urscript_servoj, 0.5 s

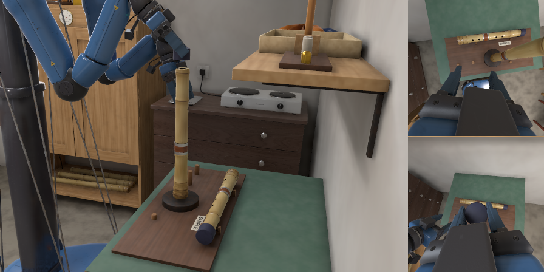R joints -17 17 138 1 -112 -1, 519 -77 510, 65 21 -73, 32 -95 0, 47. L joints -18 0 126 0 -101 0, 472 88 334, 40 -13 -91, -31 -95 0, 65. Torso joints 816. Base. Camera 854 -1107 623, -23 92 -32, 97 26 4
servoj([-0.2977, 0.2892, 2.4115, 0.0162, -1.9504, -0.0155]) # right
rq_move(126) # right
servoj([-0.3158, 0.0083, 2.1992, 0.0010, -1.7682, 0.0011]) # left
rq_move(79) # left
set_torso([0.816])
set_base([0.000, 0.000, 0.0000])

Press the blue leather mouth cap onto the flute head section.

servoj([-0.3524, 0.2387, 2.3835, -0.0100, -1.8643, 0.0036]) # right
rq_move(153) # right
servoj([-0.3139, 0.0081, 2.1988, 0.0027, -1.7676, -0.0003]) # left
